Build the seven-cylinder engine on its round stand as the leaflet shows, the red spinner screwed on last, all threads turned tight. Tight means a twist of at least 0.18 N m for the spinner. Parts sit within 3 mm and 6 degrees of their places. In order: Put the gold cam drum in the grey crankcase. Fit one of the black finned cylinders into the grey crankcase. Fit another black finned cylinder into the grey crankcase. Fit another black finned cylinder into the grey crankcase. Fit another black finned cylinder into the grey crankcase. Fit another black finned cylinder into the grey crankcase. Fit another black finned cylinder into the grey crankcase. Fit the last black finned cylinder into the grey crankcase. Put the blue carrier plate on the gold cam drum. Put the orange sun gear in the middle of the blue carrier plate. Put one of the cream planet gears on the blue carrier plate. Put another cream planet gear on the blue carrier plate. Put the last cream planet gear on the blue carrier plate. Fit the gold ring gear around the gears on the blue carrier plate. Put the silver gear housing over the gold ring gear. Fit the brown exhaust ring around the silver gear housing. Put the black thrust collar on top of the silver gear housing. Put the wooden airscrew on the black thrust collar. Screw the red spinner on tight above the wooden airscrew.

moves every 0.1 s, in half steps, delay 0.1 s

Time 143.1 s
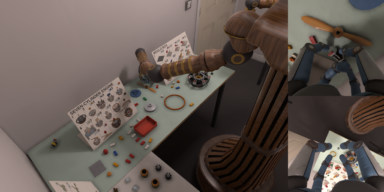C545 R663715594500600500410500457043t500468679i532500679m500531679r468500679e766661596 L488788590519598507409520463000t500527679i542500680m500526613r458500680e502693487

Li494500501r506500501
Li494500501r506500501
Li494500501r506500501
Li494500500r506500500
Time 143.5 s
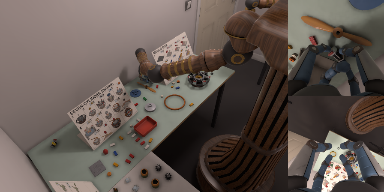C545 R663715594500600500410500457043t500468679i532500679m500531679r468500679e766661596 L488788590519598507409520463000t500527679i536500681m500526613r464500681e502693487

Li494501500r506499500
Li494501500r506499500
Li494501500
L502498497i492501499r507499499
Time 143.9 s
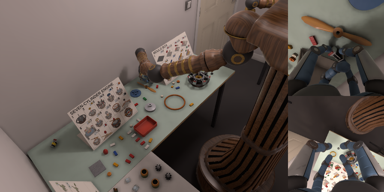C545 R663715594500600500410500457043t500468679i532500679m500531679r468500679e766661596 L488787590519598507409520463000t500527679i534500684m500526613r466500684e502692487

L502490494r508499499
L501480493
L500464490
L500452487
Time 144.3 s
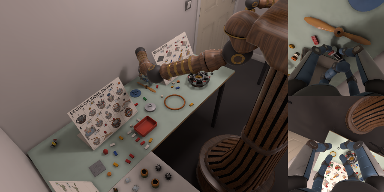C545 R663716594500600500410500457043t500468679i532500679m500531679r468500679e766661596 L489784589519598507409520463000t500527679i534501685m500526613r466499685e502692485

L498432483e479474481
L498414480e474464475
L497396475e472460471
L498382470e472454471
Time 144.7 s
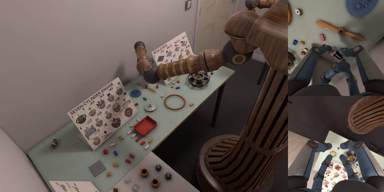C545 R663715594500600500410500457043t500468679i532500679m500531679r468500679e766661596 L488768585518598508409520463000t500527679i534501685m500526613r466499685e496687479

L496376469e473448473
L503378467500500497500e474450475
L529402459500498497500e480468464
L559434447498496499500e489490453
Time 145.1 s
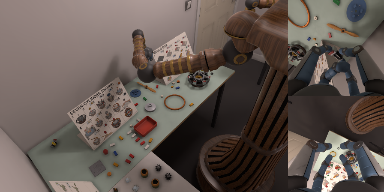C545 R663716594500600500410500457043t500468679i532500679m500531679r468500679e766661596 L488742579518598509409520463000t500527679i534501685m500526613r466499685e490677470

L587466438498494499500e496512446
L604486432500490497500e503526444
L611498430498488496500e508534445
L613498431498488496500e510532452
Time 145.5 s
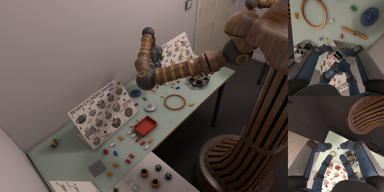C545 R663715594500600500410500457043t500468679i532500679m500531679r468500679e766661596 L508736565517598510412520457000t500527679i534501685m500526613r466499685e488678456

L614498432498488496500e513534457
L614500432498486496500e515534461
L614504432498486499500
L615510435498486499500
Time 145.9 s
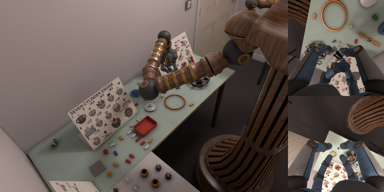C545 R663715594500600500410500457043t500468679i532500679m500531679r468500679e766661596 L532736550516598512417520448000t500527679i534501685m500526613r466499685e491685445

L617518439498486496500
L616526443498486496500
L613542454498486499500
L607560464498486499500
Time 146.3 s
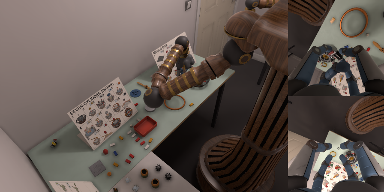C545 R663715594500600500410500457043t500468679i532500679m500531679r468500679e766661596 L557740538515598514424521439000t500527679i534501685m500526613r466499685e496695440

L596580478500488497500
L581592490500490497500
L557600502498494499500
L535602510500496500500
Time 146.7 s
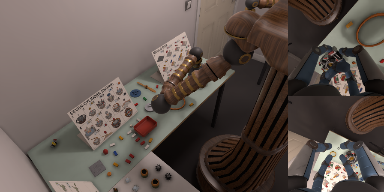C545 R663715594500600500410500457043t500468679i532500679m500531679r468500679e766661596 L577759534515598514430521432000t500527679i534501685m500526613r466499685e505708441

L520596513
L510582513
L504566511
L504554508
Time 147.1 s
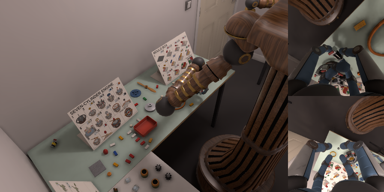C545 R663715594500600500410500457043t500468679i532500679m500531679r468500679e766661596 L581779538515598514430520431000t500527679i534501685m500526613r466499685e511715442

L503538505
L500522503
L500510500
L500506500
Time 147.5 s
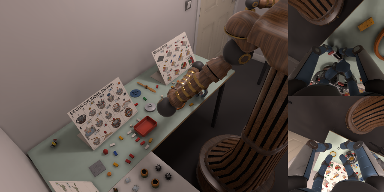C545 R663715594500600500410500457043t500468679i532500679m500531679r468500679e766661596 L582787539515598514430521431000t500527679i534501685m500526613r466499685e513717443

hold
hold
hold
Li506500499r494500499
hold
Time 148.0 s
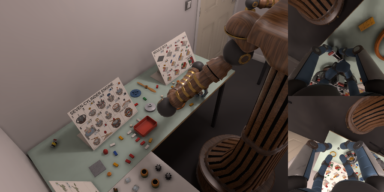C545 R663716594500600500410500457043t500468679i532500679m500531679r468500679e766661596 L582787539515598515430521431000t500527679i534501685m500526613r466499685e513717443

Li506499499r494501499
Li506499499r494501499
Li506499499r494501499
Li506500499r494500499
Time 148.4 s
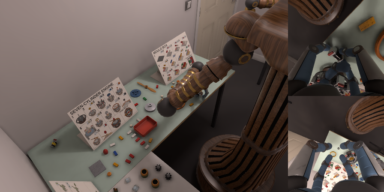C545 R663715594500600500410500457043t500468679i532500679m500531679r468500679e766661596 L582788539515598515430521431000t500527679i541500683m500526613r459500683e513717443

Li506500499r494500499
Li506500499r494500499
Li505500498r494500498
Li502500498r497500498
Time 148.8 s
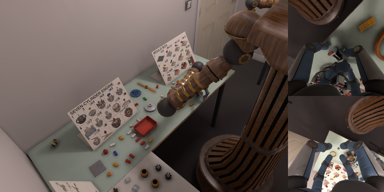C545 R663715594500600500410500457043t500468679i532500679m500531679r468500679e766661596 L582788539515598515430521431000t500527679i548500682m500526613r452500682e513717443

Li500500498r500500498
Li498500498r502500498
L500496497
L500482497
L500466497
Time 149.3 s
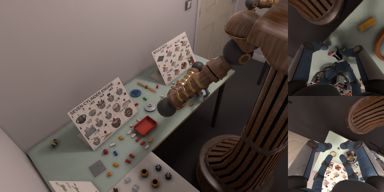C545 R663715594500600500410500457043t500468679i532500679m500531679r468500679e766661596 L582787539515598515430521431000t500527679i547500679m500526613r452500679e513717443

L501458498500502500500
L501458498499506502500
L500466500496514505500
L500478500495524506500
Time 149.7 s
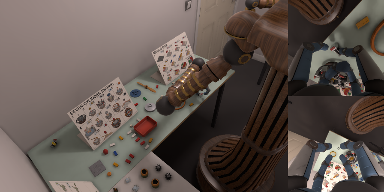C545 R663715594500600500410500457043t500468679i532500679m500531679r468500679e766661596 L582779539514598514429520433000t500527679i547500679m500526613r453500679e511715445

L501482498493534509500
L501480498491544511500
L503476500492556517500
L504474498492566519500
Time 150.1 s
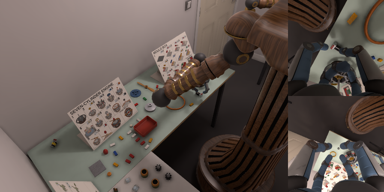C545 R663715594500600500410500457043t500468679i532500679m500531679r468500679e766661596 L582774539510599506413512452000t500527679i547500679m500526613r453500679e506709457

L507474495494574523500
L508476493497580526500
L513484487502580527500
L516494482505578527500
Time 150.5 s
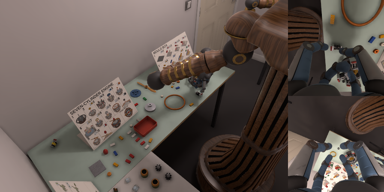C545 R663716595500600500410500457043t500468679i532500679m500531679r468500679e766661596 L582769539494600501400494506000t500527679i547500679m500526613r453500679e501695479

L514506486508568522500
L509516489509558517500
L503520490507550513500
L501518493508540509500
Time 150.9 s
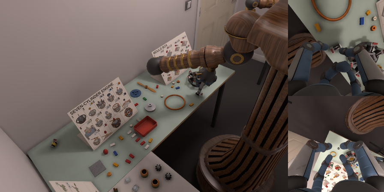C545 R663716594500600500410500457043t500468679i532500679m500531679r468500679e766661596 L585770537480597514420476554000t500527679i547500679m500526613r453500679e502684495

L501516496508528506500
L501514496505518504500
L501512496502508501500
L500512497
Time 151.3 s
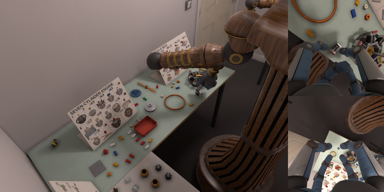C545 R663715594500600500410500457043t500468679i532500679m500531679r468500679e766661596 L585774536479595523436468570000t500527679i547500679m500526613r453500679e502680500

L500510497
L500506497
hold
hold
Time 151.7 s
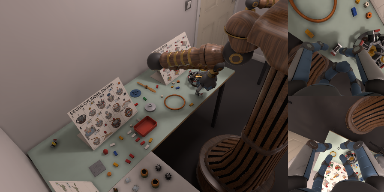C545 R663716594500600500410500457043t500468679i532500679m500531679r468500679e766661596 L585776536479595523437468571000t500527679i547500679m500526613r453500679e503681499

hold
hold
L498500499
L497500498
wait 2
L500500497
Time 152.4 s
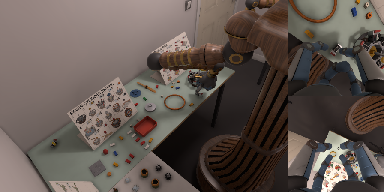C545 R663716594500600500410500457043t500468679i532500679m500531679r468500679e766661596 L585777536479595523437468571000t500527679i547500679m500526613r453500679e502680499

hold
Lt500510499i494500501r507500501
Lr506500501
Lt500511500i494500501r506500501
Lt500508501i493500501r507500500
Li493500500r508500500
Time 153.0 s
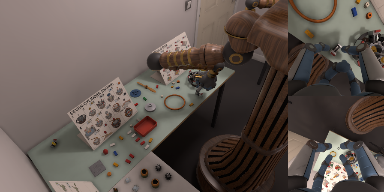C545 R663716594500600500410500457043t500468679i532500679m500531679r468500679e766661596 L585777536479595523437468571000t500538678i541500680m500526613r458500680e502681499

Li492500499r508500499
Li492500499r508500499
Li494500499
hold
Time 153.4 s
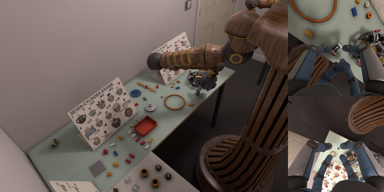C545 R663716594500600500410500457043t500468679i532500679m500531679r468500679e766661596 L585777536479595523437468571000t500542679i533500680m500526613r468500679e502681499

hold
L500510497
L501522498
L501530498500502500500e505518494
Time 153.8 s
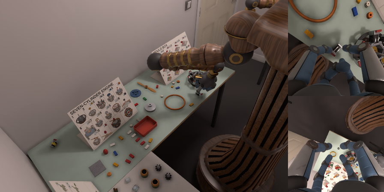C545 R663716594500600500410500457043t500468679i532500679m500531679r468500679e766661596 L585778536479595523437468571000t500542679i530500679m500526613r470500679e503681499

L500532497
L500530497
L501526496
L500518497
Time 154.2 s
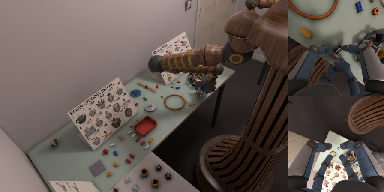C545 R663715594500600500410500457043t500468679i532500679m500531679r468500679e766661596 L585785536479595523437468571000t500542679i530500679m500526613r470500679e504685498

L498510499
L500504497
L500502497
hold
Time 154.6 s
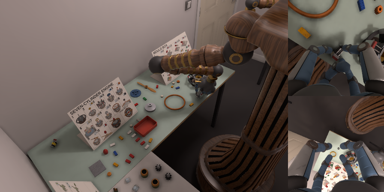C545 R663716594500600500410500457043t500468679i532500679m500531679r468500679e766661596 L585787536479595523437468571000t500542679i530500679m500526613r470500679e505686498

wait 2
Li494500500r506500500
hold
Li494500500r506500500
Li494500500r506500500
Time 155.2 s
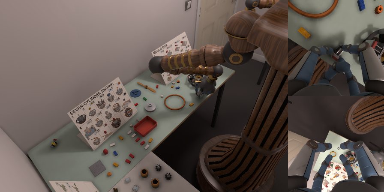C545 R663716594500600500410500457043t500468679i532500679m500531679r468500679e766661596 L585788536479595523437468571000t500542679i526500679m500526613r474500679e505686498

Li494500500r506500500
Li493500499r507500499
Li491500498r509500498
Li491500497r509500497
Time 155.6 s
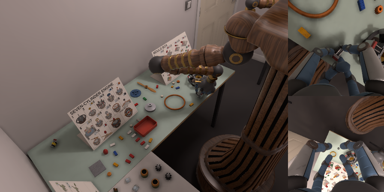C545 R663716594500600500410500457043t500468679i532500679m500531679r468500679e766661596 L585787536479595523437468571000t500542679i521500680m500526613r479500680e505686498

Li490500496r510500496
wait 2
L500490497
L500478497
L500466497503498500500
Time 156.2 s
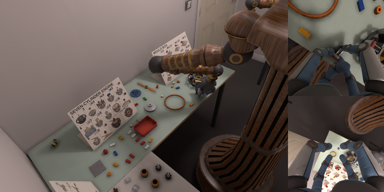C545 R663716594500600500410500457043t500468679i532500679m500531679r468500679e766661596 L585786536479595523437468571000t500542679i521500681m500526613r480500680e504686498

L500460500503496500500
L500450503500488500500
L501438506500476500500
L502426514500464500500
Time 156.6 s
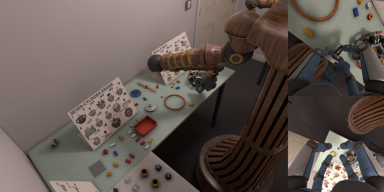C545 R663715594500600500410500457043t500468679i532500679m500531679r468500679e766661596 L585776537478595523432468566000t500542679i521500681m500526613r480500680e503683498

L502420527499456502500
L504416544499444502500e527484557
L506416561499432502500e531444590
L507420579500424503500e536410607
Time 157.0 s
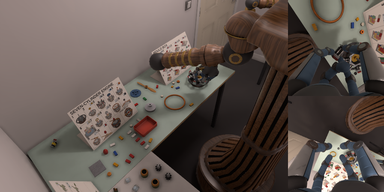C545 R663715594500600500410500457043t500468679i532500679m500531679r468500679e766661596 L585758544471595513412468536000t500542679i521500680m500526613r480500680e506683503

L507426592500416503500e540386608
L509434599500412500500e544378596
L508444603500412500500e547382580
L506456609500412500500e547428560
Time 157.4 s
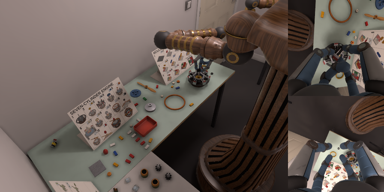C545 R663716595500600500410500457043t500468679i532500679m500531679r468500679e766661597 L587744564468594492408467477000t500542679i521500680m500526613r480500680e515661525

L506470612501412498500e548490543
L504502608501416498500e548526535
L502532598501422498500e549542531
L500562574503430500500e544550525
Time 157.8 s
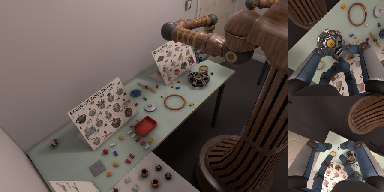C545 R663716594500600500410500457043t500468679i532500679m500531679r468500679e766661597 L589740588480594473442467426000t500542679i521500680m500526613r480500680e526654536

L499580550503440500500
L499584527503452500500
L499578512504464501500
L499566502504476501500
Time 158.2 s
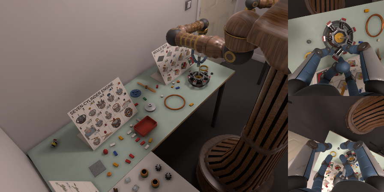C545 R663716595500600500410500457043t500468679i532500679m500531679r468500679e766661597 L590757598493594467478466409000t500542679i521500680m500526613r480500680e534666539

L498552499503484500500e511528496
L497534498502492501500
L500520497
L500512497
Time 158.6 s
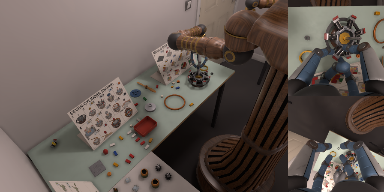C545 R663716594500600500410500457043t500468679i532500679m500531679r468500679e766661596 L590767599496594466489466407000t500542679i521500680m500526613r480500680e536672539

L498504496503500500500
L498502496
hold
hold
